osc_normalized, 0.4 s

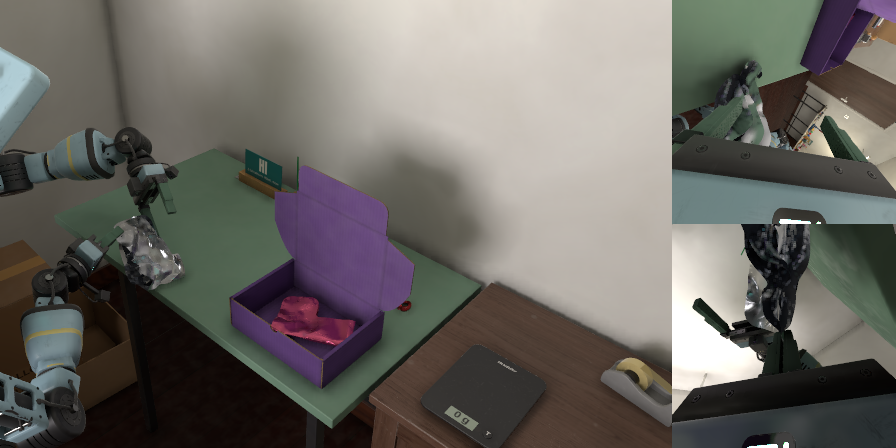R 468 224 113, 81 58 9, -28 51 -81, 2. L 568 193 139, 3 -83 -56, 26 -54 80, 110. Base. Camera 279 -1079 1000, 42 71 -56, 87 -48 5

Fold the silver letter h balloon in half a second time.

[-0.017, 0.090, -0.249, -0.345, -0.185, 0.093, 0.92, -0.043, 0.187, -0.147, -0.331, -0.190, 0.109, -1.00, 0.000, 0.000, 0.000]
